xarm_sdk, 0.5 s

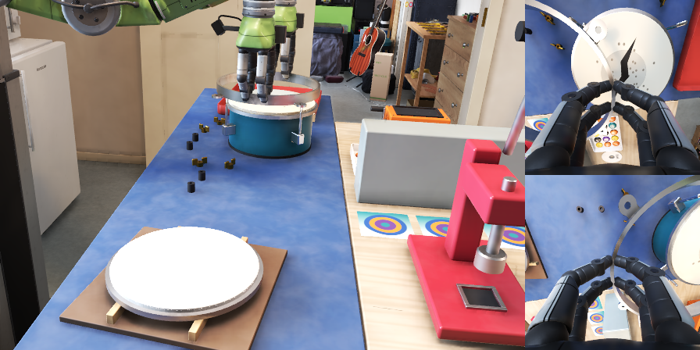R 548 -107 186, 0 0 -100, 16 99 0, 0, tips 19 -5 146, 18 8 146, -18 8 146, -18 -6 145. L 583 105 186, 0 0 -100, 16 99 0, 0, tips 19 6 146, 18 -7 146, -18 -7 146, -18 6 146. Base. Camera 632 -1124 459, -6 92 -40, 100 8 4
right.set_servo_cartesian([548.0, -106.7, 186.1, 179.8, 0.1, 170.8])
right.set_gripper_position(0)
right.move_thumb(18.9, -5.3, 145.6)
right.move_index(18.4, 7.9, 145.7)
right.move_middle(-18.4, 7.7, 145.7)
right.move_ring(-18.4, -5.6, 145.3)
left.set_servo_cartesian([582.7, 104.8, 185.9, -179.8, 0.1, 170.9])
left.set_gripper_position(0)
left.move_thumb(18.8, 6.4, 145.6)
left.move_index(18.4, -6.8, 146.1)
left.move_middle(-18.4, -6.8, 146.1)
left.move_ring(-18.4, 6.4, 146.1)
base.move(0.0, 0.0, 0.0)

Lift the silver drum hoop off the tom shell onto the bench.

right.set_servo_cartesian([548.1, -107.7, 186.3, 179.8, 0.0, 170.7])
right.move_thumb(18.6, 25.6, 123.5)
right.move_index(18.4, -35.4, 111.4)
right.move_middle(-18.4, -34.7, 111.5)
right.move_ring(-18.4, 35.3, 112.4)
left.set_servo_cartesian([582.8, 104.1, 186.2, -179.9, 0.1, 171.0])
left.move_thumb(18.5, -24.6, 124.0)
left.move_index(18.4, 38.1, 110.2)
left.move_middle(-18.4, 37.5, 109.4)
left.move_ring(-18.4, -36.5, 110.1)
base.move(-3.1, -126.6, -0.1)
